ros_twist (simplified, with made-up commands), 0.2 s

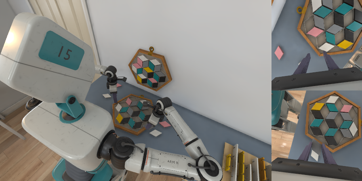R 335 -252 84, -1 24 -97, 100 -1 -1, 43. L 428 68 82, 0 0 -100, -82 -58 0, 58. Base. Camera -75 -358 834, 62 31 -72, 45 -89 0

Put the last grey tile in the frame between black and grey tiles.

right_twist: {linear: {x: 0.191, y: 0.100, z: 0.001}, angular: {x: -0.02, y: 0.00, z: -0.57}}
right_gripper: {position: 0.033}
left_twist: {linear: {x: 0.066, y: 0.203, z: -0.003}, angular: {x: -0.01, y: 0.00, z: 0.07}}
left_gripper: {position: 0.058}
cmd_vel: {linear: {x: 0.000, y: 0.000}, angular: {z: 0.00}}
